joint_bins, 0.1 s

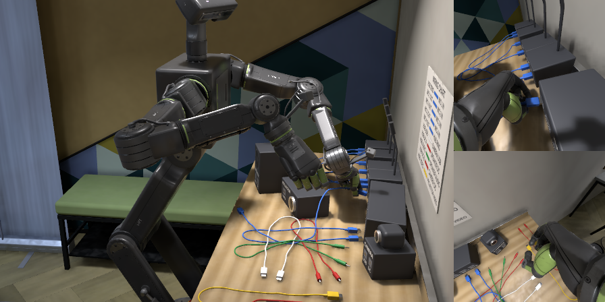R joints 123 96 -110 125 -109 74 -83, 417 -395 290, 30 47 -83, 59 -77 -22, 5, tips 18 32 106, 18 62 107, 7 43 74, -10 41 66, -21 39 59. L joints 79 6 -117 71 -122 93 -3, 549 119 32, 42 4 -91, 6 -100 -2, 0, tips 6 -45 103, 20 -45 105, 6 -44 67, -10 -42 60, -21 -40 54. Torso joints 460. Base. Camera 452 -1556 794, -20 92 -35, 98 21 0

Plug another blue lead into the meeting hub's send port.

128 128 128 128 128 128 128 13 128 128 128 128 128 128 128 128 128 128 128 128 128 128 128 127 127 128 126 128 127 127 0 128 128 128 128 128 128 128 128 128 128 128 128 128 128 128 128 128 128 128
